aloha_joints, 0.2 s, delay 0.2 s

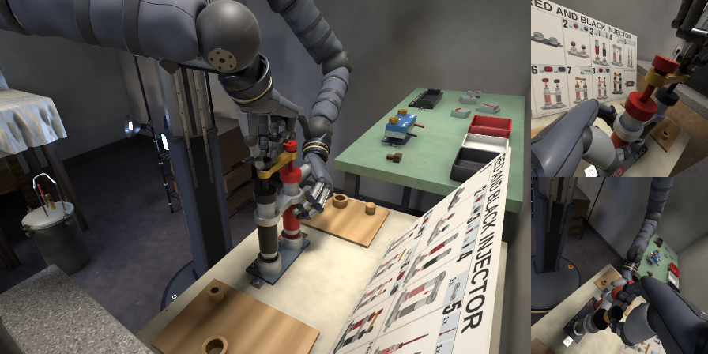R joints 83 27 -101 86 122 -65 -79, 464 -33 255, 1 -1 -100, -59 80 -1, 17, tips 15 32 123, 24 64 125, 6 64 124, -10 41 57, -22 41 52. L joints 8 41 -56 102 -7 -13 107, 426 47 106, 7 -82 -57, -100 -8 0, 30, tips 15 -26 124, 24 -70 125, 5 -71 125, -10 -43 56, -22 -42 51. Torso joints 848. Base. Camera 883 -253 475, -78 41 -47, 49 87 -6
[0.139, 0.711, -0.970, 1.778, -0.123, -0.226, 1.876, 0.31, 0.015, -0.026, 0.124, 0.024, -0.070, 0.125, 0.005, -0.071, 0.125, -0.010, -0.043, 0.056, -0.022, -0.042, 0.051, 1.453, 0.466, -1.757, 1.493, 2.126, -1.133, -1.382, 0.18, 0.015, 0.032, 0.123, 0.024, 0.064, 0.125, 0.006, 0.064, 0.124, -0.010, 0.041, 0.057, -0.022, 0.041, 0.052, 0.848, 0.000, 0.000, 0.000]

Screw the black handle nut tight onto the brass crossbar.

[0.139, 0.708, -0.972, 1.766, -0.122, -0.221, 1.876, 0.15, 0.016, -0.060, 0.110, 0.022, -0.051, 0.119, 0.005, -0.053, 0.119, -0.010, -0.043, 0.056, -0.022, -0.042, 0.051, 1.602, 0.603, -1.990, 1.800, 1.824, -0.583, -0.518, 0.02, 0.019, 0.057, 0.113, 0.022, 0.050, 0.120, 0.005, 0.052, 0.119, -0.011, 0.042, 0.056, -0.022, 0.042, 0.051, 0.848, 0.000, 0.000, 0.000]
